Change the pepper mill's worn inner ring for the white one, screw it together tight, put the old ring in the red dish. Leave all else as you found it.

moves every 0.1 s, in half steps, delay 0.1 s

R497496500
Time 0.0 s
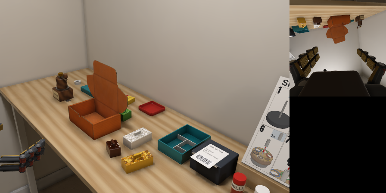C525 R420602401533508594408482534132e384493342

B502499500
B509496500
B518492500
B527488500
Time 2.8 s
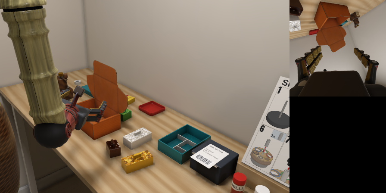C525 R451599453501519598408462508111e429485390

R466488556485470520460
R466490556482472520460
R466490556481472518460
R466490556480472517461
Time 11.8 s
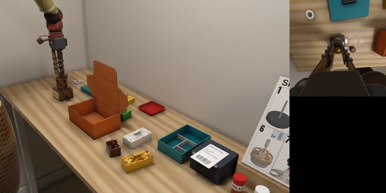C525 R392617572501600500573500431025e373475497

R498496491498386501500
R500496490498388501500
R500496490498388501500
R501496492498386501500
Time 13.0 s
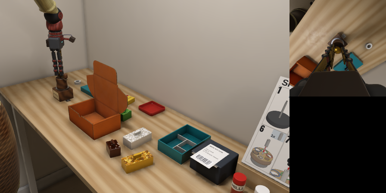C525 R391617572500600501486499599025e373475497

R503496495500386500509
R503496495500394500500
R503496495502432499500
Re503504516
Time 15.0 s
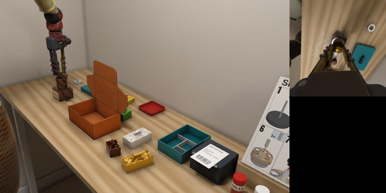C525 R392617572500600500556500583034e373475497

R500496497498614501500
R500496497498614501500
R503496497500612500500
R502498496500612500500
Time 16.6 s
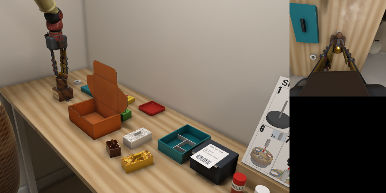C525 R392617572500600500431500427034e373476497

R500498497500612500500
R500496497500606500500
R499496496500568500500
R502496496500526500500
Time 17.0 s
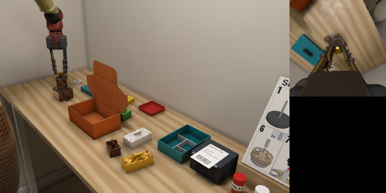C525 R392617572500600500400500496034e373476497

hold
hold
hold
hold
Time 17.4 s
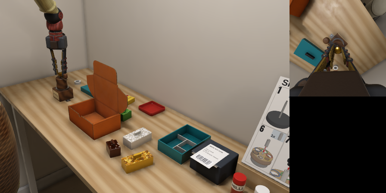C525 R392617572500600500400500501026e373476497

R500496497500454500500
R500496497500408500500
R500496497500388500500
R500496497501388502500
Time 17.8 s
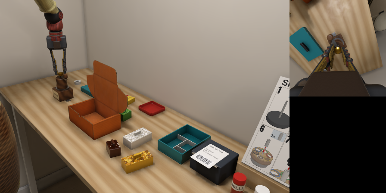C525 R392617572500600500409500460026e373476497

R500496497501388502500
R499496496501388502500
R499496496500388500500
R498496494500388500500
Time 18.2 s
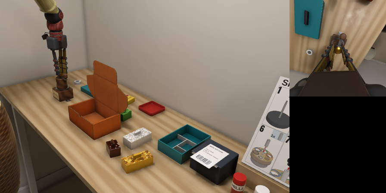C525 R392617572500600500467500406026e373476497

R498496494501388502500
R498496494501386502500
R496496493500386500500
R498496491498388501500
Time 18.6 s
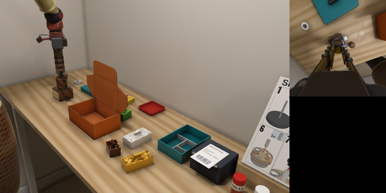C525 R392617572501600500547500412026e373476496

R498496491498388501500
R498496491498388501500
R500496490498388501500
R500496490498388501500
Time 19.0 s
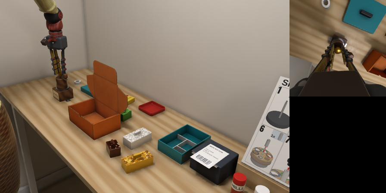C525 R392617573501600501596500473026e373475496

R500496490498386501500
R501496489497386500500
R502496490497388500500
R502496490497388500500
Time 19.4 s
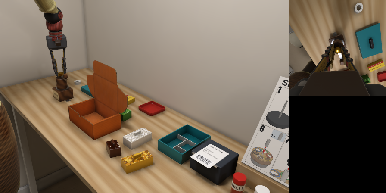C525 R391617573500600501585500553026e373475496

R502496490500388500500
R504496492500388500500
R504496492499388498500
R504496492499388498510
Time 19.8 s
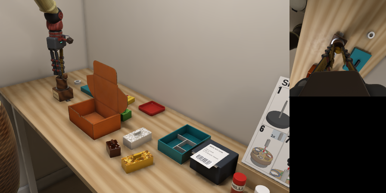C525 R391617572499600501520500598026e373476496

R505496493499386498508
R505496493500394500500
R505496493500432500500
hold
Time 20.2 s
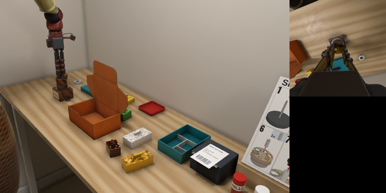C525 R391617572499600500446499584028e373476496

hold
hold
hold
hold
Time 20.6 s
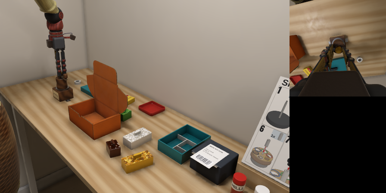C525 R392617571500600500443500582034e373476496

hold
hold
R500496497500544500500
R500496497500590500500
R500496497500610500500
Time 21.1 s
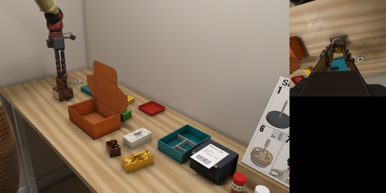C525 R392617572500600500452500588034e373476496

R500498497499612498500
R500498497499612498500
R500496497500612500500
R500496497500612500500
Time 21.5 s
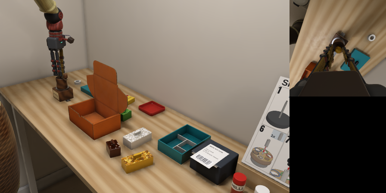C525 R392617572500600500531500595034e373476496

R502496496500610500500
R502496496500610500500
R500496497500612500500
R500496497500612500500
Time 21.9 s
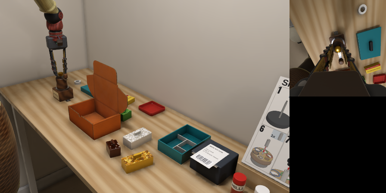C525 R392617572500600500590500544034e373476496

R500496497499612498500
R502496496500612500500
R500496497500610500500
R502496496500610500500
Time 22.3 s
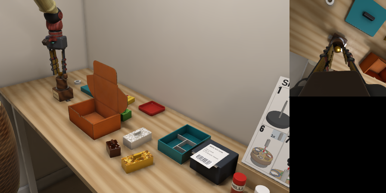C525 R392617572500600500593500464034e373476496

R500496497500612500500
R500496497500612500500
R500496497500612500500
R500498497500612500500
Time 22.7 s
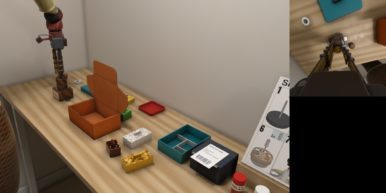C525 R392616572500600500538500408034e373476496

R500498497500612500500
R500496497500610500500
R502496496500610500466
R502496496500612500500
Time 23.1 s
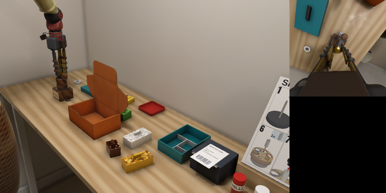C525 R392617572500600500459500409034e373476496

R500496497500604500500
R500496497500566500500
hold
R500496497502504499500
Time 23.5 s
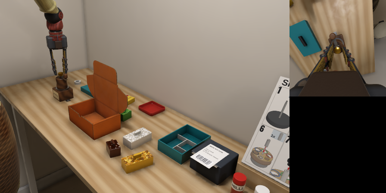C525 R392617572500600500411500455032e373476496

R500496497
R500496497500500500500
hold
hold
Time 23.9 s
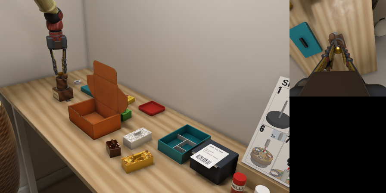C525 R392617572500600500410500457026e373476496

R500496497500454500500
R500496497500410500500
R499496496501392502500
R499496496501390502500
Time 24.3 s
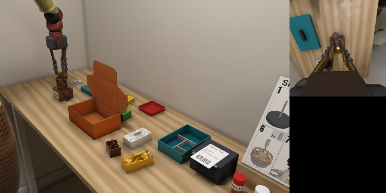C525 R392617572500600500428500431025e373476496

R499496496500390500500
R498496494500390500500
R498496494500390500500
R498496494498388501500
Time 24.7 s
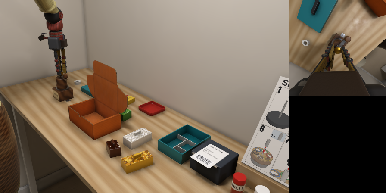C525 R392617572501600500499500400025e373476496

R496496493498388501500
R498496491498390501500
R498496491498390501500
R498496491498390501500
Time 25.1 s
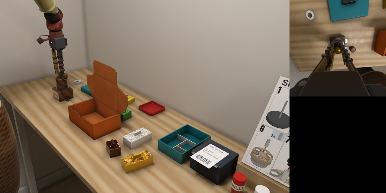C525 R392617572501600501572500430025e373476496

R500496490498390501500
R500496490498390501500
R500496490498390501500
R501496489497390500500
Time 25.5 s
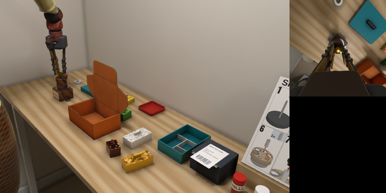C525 R392617573500600501600500503025e373476495

R501496489497390500500
R502496490499390498500
R502496490499388498500
R504496492499388498510
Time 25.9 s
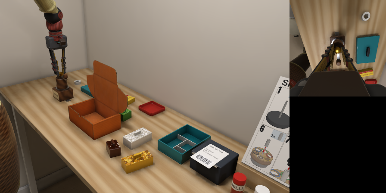C525 R391616572500600501568500574025e373476495

R504496492500390500509
R504496492500398500500
R505496493499434498500
R505496493
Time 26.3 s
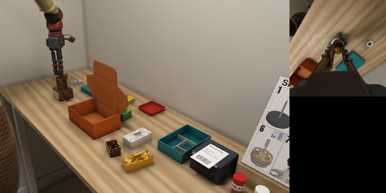C525 R391616572499600500495500600025e373476495

hold
hold
hold
hold
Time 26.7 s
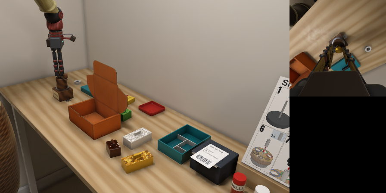C525 R392616571500600500484500599035e373476496

hold
hold
hold
R500496497500544500500
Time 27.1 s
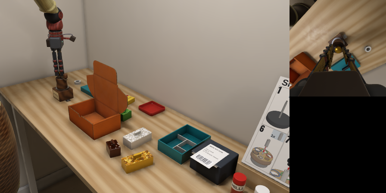C525 R392616572500600500485500599035e373477496

R500496497500588500500
R500496497500606500500
R502496496500608500500
R502496496500610500500
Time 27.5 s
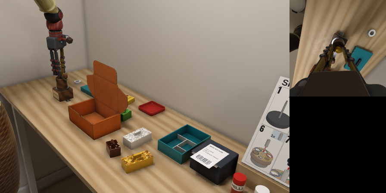C525 R392616572500600500543500590034e373477496

R500498497500610500500
R500498497500608500500
R500496497500608500500
R502496496500608500500
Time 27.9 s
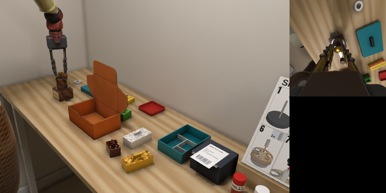C525 R392617572500600500595500533034e373477496

R502496496500608500500
R500496497500608500500
R500496497500610500500
R500496497500610500500
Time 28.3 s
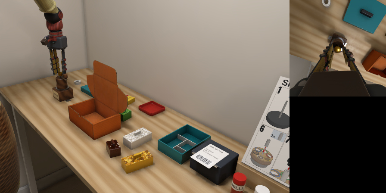C525 R392616572500600500590500456035e373476495

R500496497500608500500
R500496497500608500500
R502498496500608500500
R502496496500610500500
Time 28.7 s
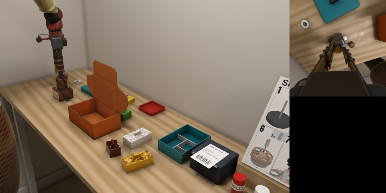C525 R392616572500600500531500405034e373476495

R500496497500610500466
R500496497500608500500
R500498497500600500500
R500496497500564500500
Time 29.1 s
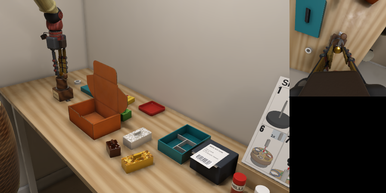C525 R392616572500600500455500411034e373477496

R500496497500526500500
hold
hold
hold
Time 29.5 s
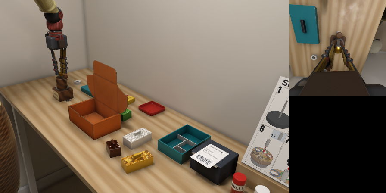C525 R392616572500600500438500422026e373477496

hold
R501496494501454502500
R501496494501408502500
R501496494500388500500
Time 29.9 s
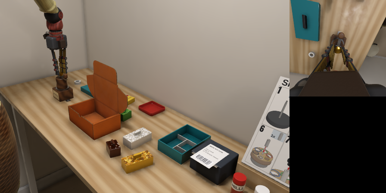C525 R392616572500600500456500410025e373477495

R501496494500386500500
R501496494500386500500
R499496493500386500500
R499496493500386500500
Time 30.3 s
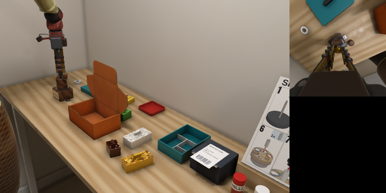C525 R392616572500600500535500406025e373477495

R499496493498386501500
R499496493498386501500
R499496493498386501500
R499496493500386500500
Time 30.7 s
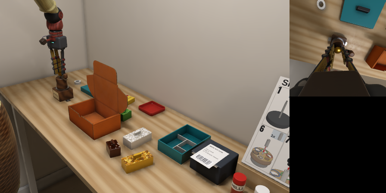C525 R392616572500600500592500462025e373476495

R501496492500386500500
R501496492500386500500
R501496492497386500500
R501496492499386498500
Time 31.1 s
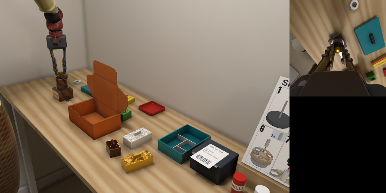C525 R392616572500600501591500541025e373476495

R501496492499386498500
R501496492500386500500
R502496493500386500500
R502496493500386500500
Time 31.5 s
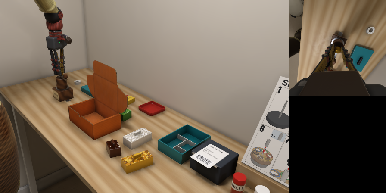C525 R392616572500600501532499595025e373476495

R502496493499386498500
R502496493499386498500
R502496493500386500500
R502496493500386500500
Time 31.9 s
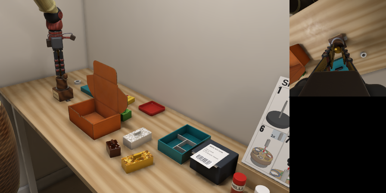C525 R391616572500600500452500588025e373477495

R503496495500394500500
R502492496499432498500
R502490496499472498500
R502490496500494500500
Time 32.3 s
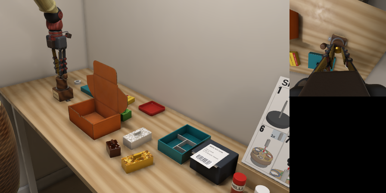C525 R392616572500600500411500545025e373476495

hold
R502494496
hold
R502492496
R502482496
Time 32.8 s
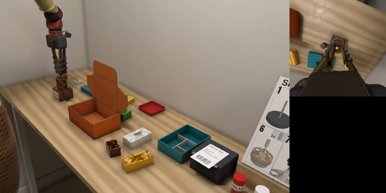C525 R392615572500600500410500545025e373476495

R500472497500504500500
R494464505500510500500
R484466518500516500500
R474492534500524500500
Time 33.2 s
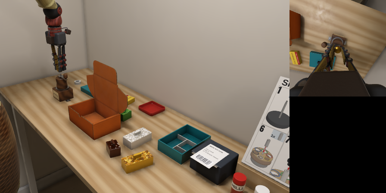C525 R391610573500600500413500549025e372474493

R467524545498532501500
R466544544498536501500
R469548541502536499500
R471550531502536499500
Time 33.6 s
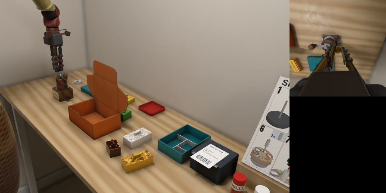C525 R384616582500600499426501568025e370480500

R475550526503536500500
R478552526503538500500
R479556525503538500500
R481564524502536499500
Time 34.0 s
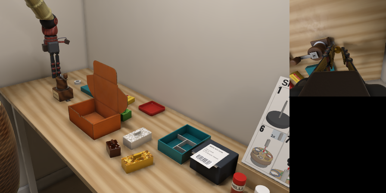C525 R378628589500600499447501585025e367490508

R482568522502536499500
R486564514501530502500
R491550508501522502500
R498530501503514500500
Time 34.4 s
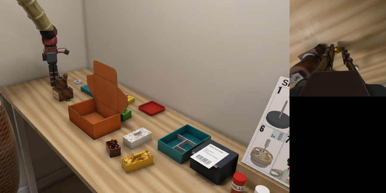C525 R375642593500600499469501595025e366502515

R502516499
R502512496
R500514497500500500500
R500510497
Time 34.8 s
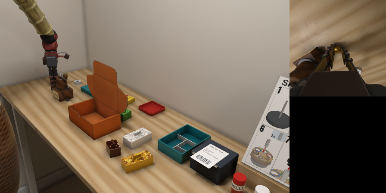C525 R375647594500600500473500596025e366506516

R500504497
Re503510516
hold
R500500497
